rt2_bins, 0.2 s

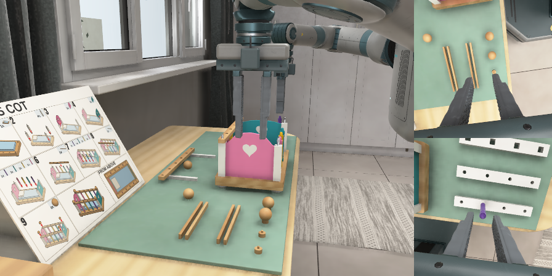R 427 -360 145, 0 0 -100, 0 -100 0, 35. L 441 275 207, 0 0 -100, -100 0 0, 35. Base. Camera 343 985 374, 25 -94 -24, -97 -25 0

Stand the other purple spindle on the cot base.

0 128 128 122 128 128 128 186 128 128 128 128 128 128 185 128 128 128
